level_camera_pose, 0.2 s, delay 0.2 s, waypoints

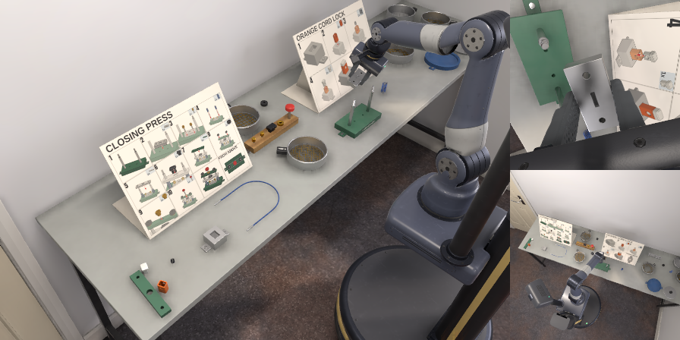R 355 871 1325, -18 93 31, -78 -32 53, 36. Base. Camera 1060, 0 71 71, 100 0 0
R589718581482593531422468553036 B500500500

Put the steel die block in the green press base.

R589718581483594530422468553001 B504487504
